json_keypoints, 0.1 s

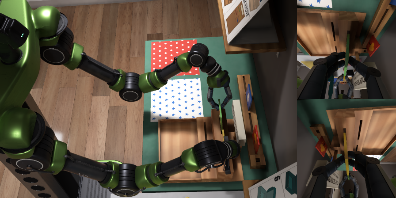R 709 -93 198, 6 51 -86, -100 -3 -8, 1, tips 0 -9 145, 12 9 146, -12 9 147. L 708 99 199, 6 -51 -86, 100 -1 8, 1, tips 0 9 145, 12 -9 146, -12 -9 146. Base. Camera 539 -741 1433, -8 58 -81, 100 1 -9
{"right": {"points": [701.6, -154.6, 300.7, 719.1, -92.6, 198.9, 698.1, -93.1, 197.1], "thumb": [0.0, -9.3, 145.1], "index": [11.5, 9.2, 146.1], "middle": [-11.5, 8.7, 146.7]}, "left": {"points": [700.8, 160.3, 302.3, 718.6, 99.1, 200.1, 697.5, 99.4, 198.4], "thumb": [0.0, 9.3, 145.0], "index": [11.5, -9.0, 146.2], "middle": [-11.5, -8.9, 146.5]}, "base": [0.0, 0.0, 0.000]}

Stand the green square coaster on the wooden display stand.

{"right": {"points": [702.1, -154.3, 296.1, 719.0, -92.5, 194.1, 699.1, -93.1, 192.4], "thumb": [0.0, 3.2, 139.7], "index": [11.5, -2.6, 141.2], "middle": [-11.5, -4.8, 140.7]}, "left": {"points": [700.9, 160.3, 297.6, 718.7, 99.0, 195.5, 698.7, 99.2, 193.8], "thumb": [0.0, -3.5, 139.5], "index": [11.5, 1.2, 142.0], "middle": [-11.5, 3.2, 141.2]}, "base": [0.0, -0.1, 0.000]}
